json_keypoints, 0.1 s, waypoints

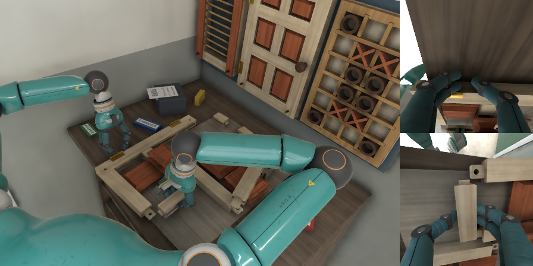R 348 -94 52, 11 13 -99, 49 86 17, 26, tips 0 -21 145, 12 22 146, -12 22 146. L 506 152 31, -17 -29 -94, 86 -51 0, 18, tips 0 18 146, 12 -17 147, -12 -17 146. Base. Camera -155 -243 742, 75 14 -65, 24 -97 6
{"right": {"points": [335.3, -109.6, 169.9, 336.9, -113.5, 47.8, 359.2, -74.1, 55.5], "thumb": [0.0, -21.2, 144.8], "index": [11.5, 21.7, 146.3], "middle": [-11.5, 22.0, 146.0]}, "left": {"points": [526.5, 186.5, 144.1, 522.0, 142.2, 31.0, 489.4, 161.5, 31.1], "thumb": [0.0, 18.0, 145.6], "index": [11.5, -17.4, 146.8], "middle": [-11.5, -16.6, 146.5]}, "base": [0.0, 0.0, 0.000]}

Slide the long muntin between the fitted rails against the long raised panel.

{"right": {"points": [334.9, -108.6, 154.6, 340.1, -106.3, 33.7, 356.2, -80.0, 38.9], "thumb": [0.0, 3.5, 134.0], "index": [11.5, 1.0, 138.5], "middle": [-11.5, 2.2, 139.1]}, "left": {"points": [526.9, 186.1, 144.5, 521.9, 141.7, 31.5, 489.0, 161.8, 31.6], "thumb": [0.0, 17.9, 145.1], "index": [11.5, -17.8, 146.7], "middle": [-11.5, -16.5, 146.5]}, "base": [0.3, 0.0, 0.001]}
